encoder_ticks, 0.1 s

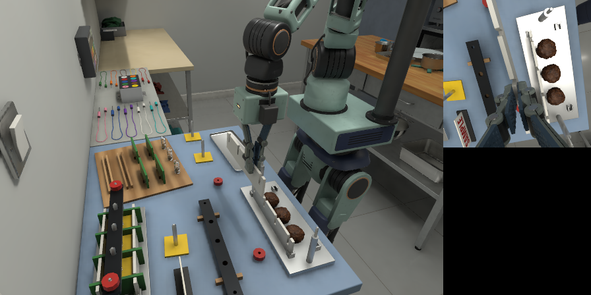R joints -66 18 -35 116 12 48 112, 374 238 184, 3 -1 -100, -100 -4 -3, 5. Torso joints 439. Base. Camera 615 760 586, -25 -81 -53, -96 30 1
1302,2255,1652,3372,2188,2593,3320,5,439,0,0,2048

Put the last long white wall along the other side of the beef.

1228,2229,1663,3388,2166,2605,3423,0,439,0,0,2048
